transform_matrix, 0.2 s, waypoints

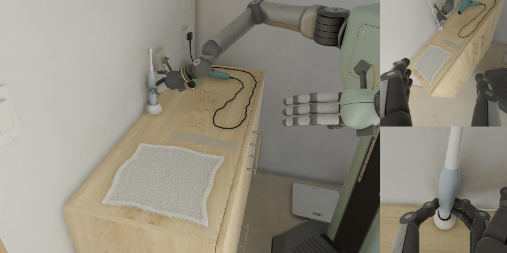R 564 -644 107, 64 -59 -48, -65 -76 8, 20, tips 0 -15 143, 23 103 128, 0 23 144, -23 19 144. L 463 65 305, 16 -81 -56, -90 12 -43, 126, tips 0 76 145, 23 -74 147, 0 -74 147, -23 -74 147. Camera 980 452 655, -40 -75 -53, -88 48 0
right matrix: 0.411 -0.646 0.644 0.564 -0.262 -0.760 -0.595 -0.644 0.873 0.075 -0.481 0.107; gripper: 0.020; thumb: 0.000 -0.015 0.143; index: 0.023 0.103 0.128; middle: 0.000 0.023 0.144; ring: -0.023 0.019 0.144
left matrix: -0.414 -0.895 0.165 0.463 -0.574 0.117 -0.810 0.065 0.706 -0.430 -0.562 0.305; gripper: 0.126; thumb: 0.000 0.076 0.145; index: 0.023 -0.074 0.147; middle: 0.000 -0.074 0.147; ring: -0.023 -0.074 0.147

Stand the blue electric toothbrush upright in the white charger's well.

right matrix: 0.410 -0.646 0.644 0.564 -0.263 -0.760 -0.595 -0.644 0.873 0.075 -0.481 0.103; gripper: 0.005; thumb: 0.000 0.008 0.131; middle: 0.000 0.005 0.137; ring: -0.023 0.003 0.137
left matrix: -0.415 -0.895 0.165 0.463 -0.573 0.116 -0.811 0.065 0.706 -0.431 -0.561 0.305
